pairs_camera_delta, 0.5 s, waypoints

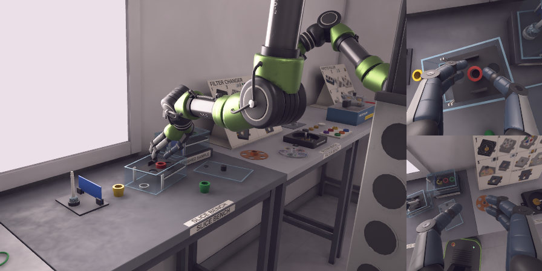R 239 -209 1258, -49 55 68, 74 -16 66, 43, tips 0 -31 146, 12 29 147, -12 29 147. L -133 63 1166, -52 69 51, 70 0 71, 29, tips 0 24 145, 12 -20 145, -12 -26 147. Camera 478, 4 -96 -28

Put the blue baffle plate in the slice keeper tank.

R: position x=+0 y=+0 z=+0 grip=-1 thumb thumb_x=+0 thumb_y=+0 thumb_z=-1 index index_x=+0 index_y=+0 index_z=+0 middle middle_x=+0 middle_y=+0 middle_z=+0 | L: position x=-80 y=-11 z=-62 rotation rx=-7.5 ry=-1.0 rz=-10.1 grip=-16 thumb thumb_x=+0 thumb_y=-7 thumb_z=-1 index index_x=+0 index_y=+4 index_z=+0 middle middle_x=+0 middle_y=+11 middle_z=-1
